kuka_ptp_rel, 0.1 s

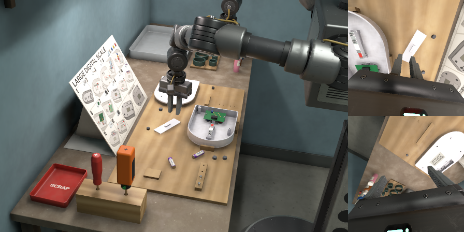R joints 119 38 -122 128 -70 3 -145, 450 -291 199, 11 -9 -99, 64 77 0, 110. L joints 97 1 -119 75 -64 14 63, 567 53 86, 0 0 -100, 97 -23 0, 20. Torso joints 787. Base. Camera 311 1421 936, 16 -83 -53, -98 -21 5

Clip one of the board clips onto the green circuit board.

R: PTP_REL {A1 0.02, A2 0.04, A3 0.00, A4 0.08, A5 0.00, A6 -0.02, A7 0.04}
L: PTP_REL {A1 -1.08, A2 -1.35, A3 -2.39, A4 -6.71, A5 0.78, A6 3.55, A7 -5.88}
L: GRIP(20.8)
